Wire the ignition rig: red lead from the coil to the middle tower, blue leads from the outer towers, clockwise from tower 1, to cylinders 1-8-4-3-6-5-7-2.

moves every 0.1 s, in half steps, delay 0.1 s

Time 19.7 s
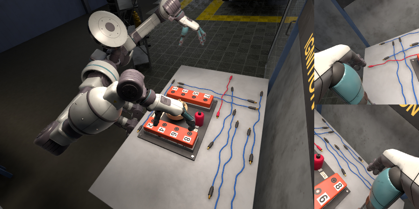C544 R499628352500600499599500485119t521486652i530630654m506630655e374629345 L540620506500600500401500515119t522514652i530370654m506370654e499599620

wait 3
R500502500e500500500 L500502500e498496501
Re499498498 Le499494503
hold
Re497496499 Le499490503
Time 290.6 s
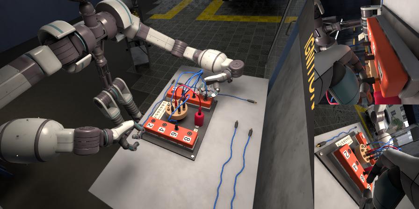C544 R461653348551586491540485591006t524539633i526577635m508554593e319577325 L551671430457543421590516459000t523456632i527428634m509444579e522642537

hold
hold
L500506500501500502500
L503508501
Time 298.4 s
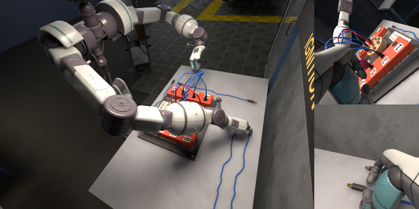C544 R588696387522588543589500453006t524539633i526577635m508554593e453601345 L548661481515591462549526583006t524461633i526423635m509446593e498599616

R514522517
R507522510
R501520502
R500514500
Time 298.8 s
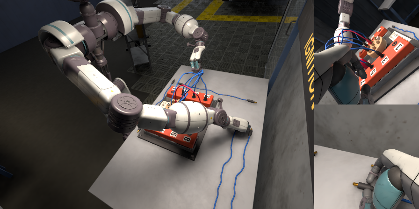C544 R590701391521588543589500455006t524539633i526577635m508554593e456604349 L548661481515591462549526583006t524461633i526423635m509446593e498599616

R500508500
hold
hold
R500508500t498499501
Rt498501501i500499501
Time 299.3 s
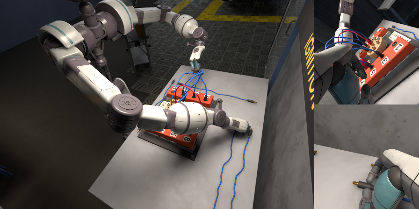C544 R590701391522588543589500455006t525540633i526577635m508554593e456605350 L548661481515591462549526583006t524461633i526423635m509446593e498600616

Rt499505501i501496501 L502500499
Ri501495500
Ri500495500
Rt499503498i500495497m500500499
Rt501515492i503484491m501500496
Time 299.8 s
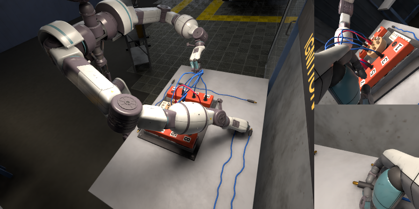C544 R590701391522588543589500455002t525542633i527575636m508554593e456605349 L548661481515591462549526583006t524461633i526423635m509446593e498600615

Rt503525484i506476483
Rt503528483i506474482m500500496
Rt503528484m500500496
Ri506474484m500500496
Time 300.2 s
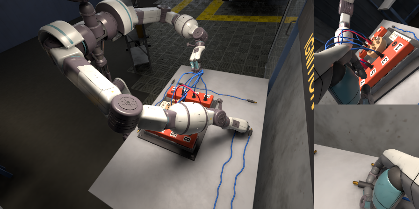C544 R590702391522588543589500455000t526544631i527572634m509554589e456605350 L548661481515591462549526583006t524461633i526423635m509446593e498600616

Rm500500496
Ri506474483m500500496
hold
R500504500m500500496
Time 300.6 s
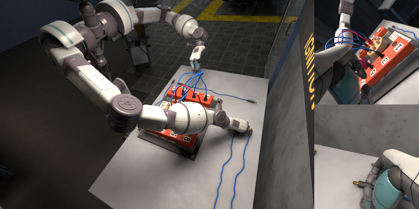C544 R590701391522588543589500455000t525544632i527572634m509555584e456605350 L548661481515591462549526583006t524461633i526423635m509446593e498600616

R500490500e502484496
R498470497
R495438489497498502500t504526484i506475484m500501498
R486414478492496505500t504523487i505478487m500501498
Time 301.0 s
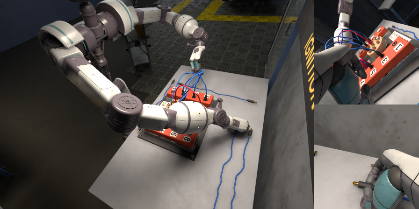C544 R590699391522588543589500455000t524544632i527572634m509555580e456603348 L548661480515591462549527583006t524461633i526423635m509446593e498600616

R478396469485496507500t503519490i504481490m500501497e485408467
R472392464482496509500t503521488i504480488m500501499e483398466
R470390457482494509500t504524486i505477486e479398468
R469394456483494511500t504526484i505475484e476404470
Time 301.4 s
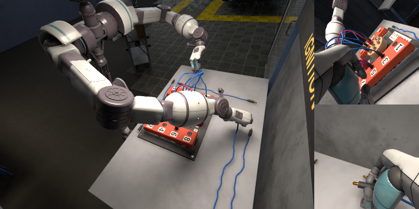C544 R586679384518592535590499456000t524544632i527573635m509556578e453586341 L548660480516591462549527583006t524461633i526423635m509446593e498599616

R467394450483494511500t504528482i505474482e471410474
R465398449482494509500e468416476
R461400444482494509500e461420477
R457406442482494509500e460428478
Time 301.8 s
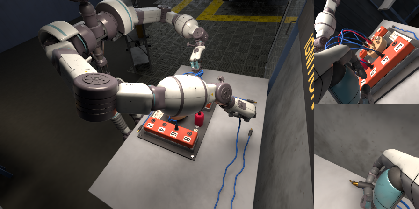C544 R579657374511596524592499460000t524544632i528573635m509556578e447567335 L548661480515591462549527583006t524461633i526423635m509446593e498600616

R457408437484494508500e454434477
R455414434485494510500e451440479
R454418430487494509500e448446479
R452418426485494507500e444450479
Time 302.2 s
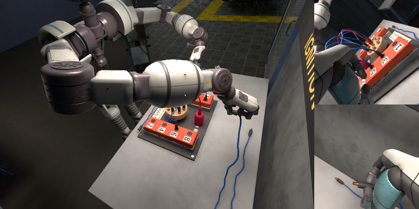C544 R570639361506599513593499464000t524544632i528573635m509556578e437554330 L548661481515591462549527583006t524461633i526423635m509446593e498600616

R447426422485494507500e441458479
R446428421485494507500e438462478
R443430416485496507500e436466479
R442438414485496507500e436474479
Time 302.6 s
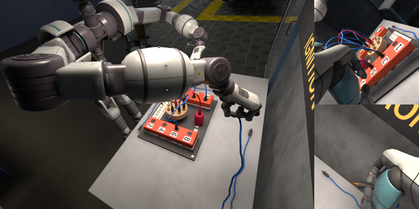C544 R560622345502600503595499468000t524544632i528573635m509556578e424544326 L548660480515591462549527583006t524461633i526423635m509446593e498599616

R443432416486494504500e434474483
R441434419487494506500e435478485
R438436430487498506500t505526484i505475484e437476488
R438442445487502506500t504523487i504478487e441476490
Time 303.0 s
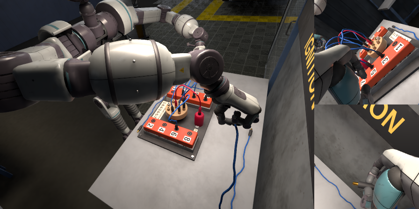C544 R547608327498600493596500471000t524544632i528573635m509556578e410539322 L548660480516591462549527583006t524461633i526423635m509446593e498599616

R435440466488508503500t504524486i504477486e441474493
R431440485491512504500t505526483i505475484e443472497
R426442507491518504500t506528482i506474483e445468500
R424444526492522505500t505528482e450466504
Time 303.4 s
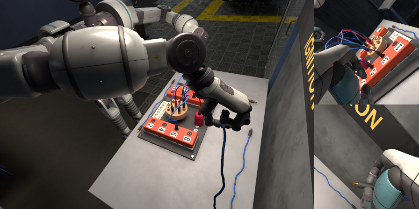C544 R533596319495599485594500467000t524544632i528573635m509556578e397534320 L548661480515591462549527583006t524461633i526423635m509446593e498600616

R421448547493526504500e458462508
R419448562495530503500
R413460571494534506500
R411464572494534506500e475464514
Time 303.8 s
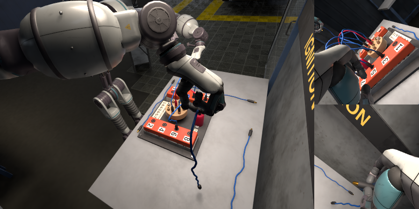C544 R516585327491598482587499451000t525544632i527572635m509556578e387528321 L548661480515591462549527583006t524461633i526423635m509446593e498600615

R410470570496534505500e478460517
R407478570497534507500e481466515
R404490569497536507500e487472513
R403494568497536507500e488470515
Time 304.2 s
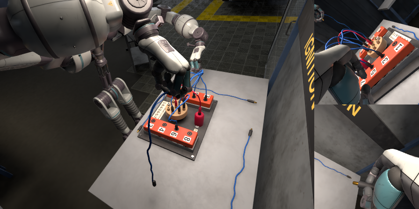C544 R497579341484597482573499432000t525544632i527572635m509556578e380521323 L548661481515591462549527583006t524461633i526423635m509446593e498600615

R400502567497534507500e491472515
R401510564495534508500e493474512
R408524557497532507500e498482508
R418534551499528506500e502488506
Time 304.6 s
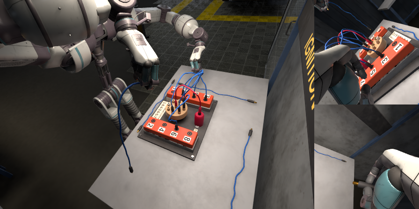C544 R473580357477596485552499415000t525544632i527572635m509556578e376516325 L548661481515591462549527583006t524461633i526423635m509446593e498600616

R433552541500522507500e511496502
R450568533500516507500e523504499
R475576531500508507500
R495574532498500508500
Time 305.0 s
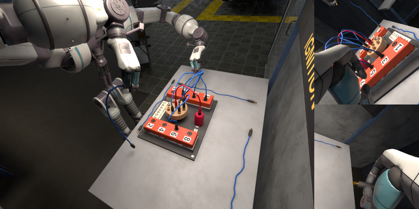C544 R461589364473595488540500409000t525544632i527572635m509556578e377516325 L548661481515591462549526583006t524461633i526423635m509446593e498600616

R518564543495490510500
R537552553494480513500e607478528
R552532569494472516500t505525484i505477485e619464544
R558516579490466518500t506528482i506474483
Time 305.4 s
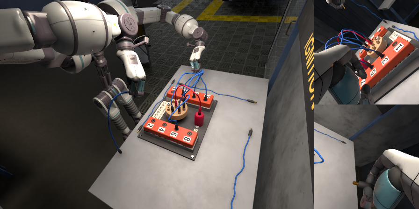C544 R463603372467593483546500411000t525544632i527572635m509556578e394515328 L548661480515591462549526583006t524461633i526423635m509446593e499600616

R562508584489464519500
R560508585488462518500t505528482
R559508583488462515500e613478575
R554512584488462515500e600456595
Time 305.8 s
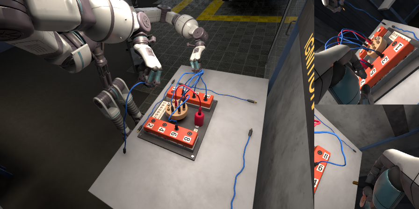C544 R476605389461586466567501426000t525544632i527572635m509556578e421508341 L548661481515591462549526583006t524461633i526423635m509446593e498600615

R551512582489462512500e586450606
R546512582489462509500e575468594
R541518581491460508500e570492574
R537522576493460507500e565506563
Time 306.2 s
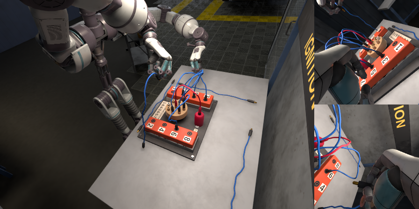C544 R487607405465578448584502446000t525544632i527572635m509556578e440500362 L548661481515591462549526583006t524461633i526423635m509446593e498600615

R533524574493458507500e564526547
R533524574494458506500e557526544
R532526575493458504500
R530524576493458504500
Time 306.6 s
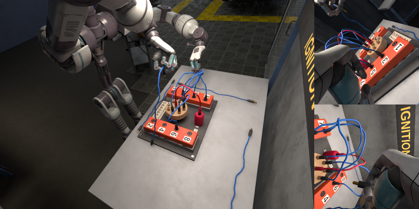C544 R495612421478573435596505473000t525544632i527572635m509556578e454504374 L548661480515591462549526583006t524461633i526423635m509446593e498600616

R528526572492458503500
R527532564491458501500e537510553
R525542546489458498500
R523550528487460494500
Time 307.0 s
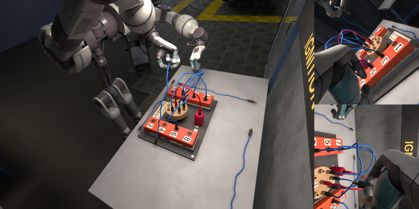C544 R502617436498567426600506503000t525544632i527572635m509556578e464506386 L548661481515591462549526583006t524461633i526423635m509446593e498600616

R519566507485462491500e545560511
R518576491482464488500e551594479
R514586474484464482500e548628452
R511590462484466479500e536640438
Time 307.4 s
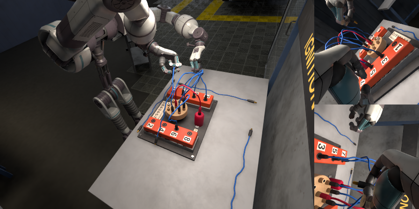C544 R507630439522558421596503529000t525544632i527572635m509556578e473517390 L548661481515591462549527583006t524461633i526423635m509446593e498600615

R508592457483468478500e524648430
R508590457485470477500e510642431
R506576465489474479500e500616441
R505560471492480484500e494586454
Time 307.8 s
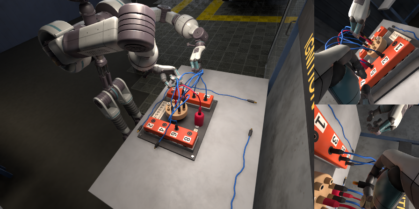C544 R511648431547543423586494550000t525544632i527572635m509556578e479546378 L548661480515591462549526583006t524461633i526423635m509446593e498599615

R504534483495488492500e493546474
R500514493498496497500
Rt505525484i505477486
Rt504522487i504480489m500500499
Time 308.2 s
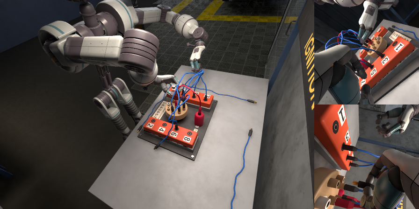C544 R512655427558536427581490558000t525544632i527572635m509556578e478558372 L548660480516591462549526583006t524461633i526423635m509446593e498599616

R500500500t504519489i504483491m500501498
Rt503515492i503486494
R502500499t503513493i502489494m500500499
R502498499m500499501
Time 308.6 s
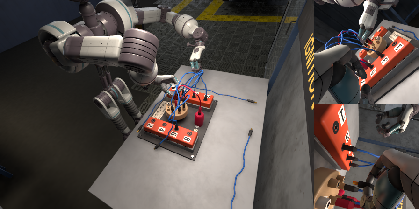C544 R512656428557536426581490558000t526544632i527573635m509557577e478558372 L548661481515591462549527583006t524461633i526423635m509446593e498600616

hold
hold
hold
R503508498502500506500e491504482
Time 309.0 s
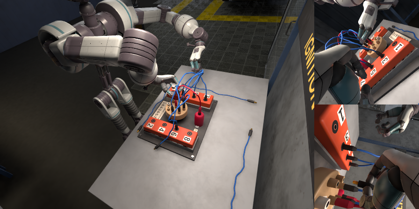C544 R512655427557536426581490558000t526544632i527573635m509556577e478558372 L548661481515591462549527583006t524461633i526423635m509446593e498600616

R505514497505498511500e481508467
R506518494508498512500t502514493i503486493m500500501e478516462
R504522495507500510500e480524465
R503524498t501512494i502488494e484532472
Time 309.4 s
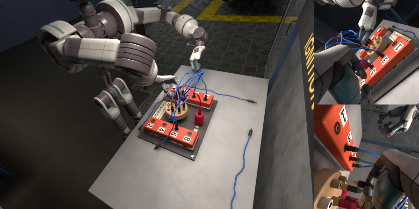C544 R513658427556541428581494559000t526544632i527573635m509556578e475560366 L548661481515591462549527583006t524461633i526423635m509446593e498600616

R503520501e487534480
R500518500i502487494e490536480
R500512500500498500500e491530482
Re494518487
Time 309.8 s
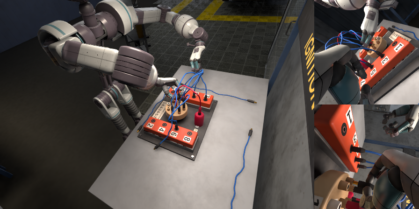C544 R513663427554544428581495558000t526544632i527573635m509556578e472567362 L548661481515591462549527583006t524461633i526423635m509446593e498600615

Rt502515493i502484492
Rt502518491i503482490
Rt503521489i504479488
Rt503524486i505477485
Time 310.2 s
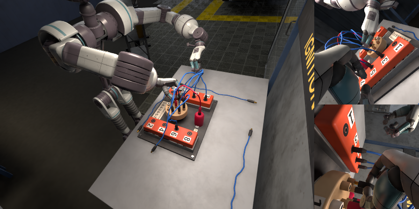C544 R513663427555544429581495559000t526544632i527573635m509556578e471569360 L548661481515591462549526583006t524461633i526423635m509446593e498600616

R500502500t504526485i505475484
R499506498502500499500t504527483i505473482e493516493
R499508498502500496500e487530484
R498512497502500496500e485538481
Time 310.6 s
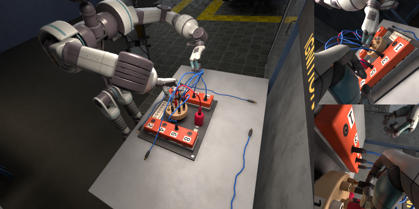C544 R513663427555544429581494559000t525545632i527573635m509556578e471570359 L548661481515591462549527583006t524461633i526423635m509446593e498600616

R498512497502500496500e485538481
R498514497502500496500e484538482
R498514497502500496500e482536483
R498518497e483536485
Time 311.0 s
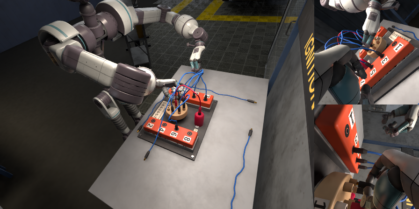C544 R513665427556544430581490558000t525545632i527573635m509556578e467577355 L548661481515591462549527583006t524461633i526423635m509446593e498600616

R498520497e486536485
R499524496e487536487
R498526494e485538488
R498526494t506526484i506472481e485536488
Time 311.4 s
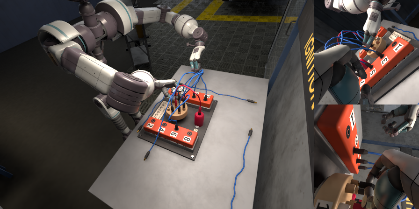C544 R513666427556544430581489558000t522545631i527574635m509556578e464583352 L547661481515591462549527583006t524461633i526423635m509446593e498600615

R498528494e487534492
Re492524495
hold
hold
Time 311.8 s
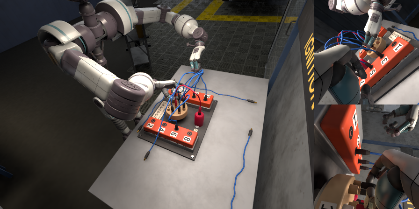C544 R513668427556545430581488558000t518546631i527574635m509556578e461589350 L548661481515591462548527583006t524461633i526423635m509446593e498600615

hold
hold
R497504495e494506494
R498494494e488508489
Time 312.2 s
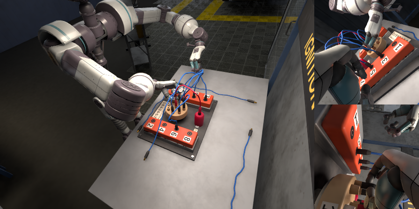C544 R513668427556544430581488558000t518546631i527574635m509556578e461589350 L548661481515591462549527583006t524461633i526423635m509446593e498600615

R498494494e492506491
R497496495
hold
hold
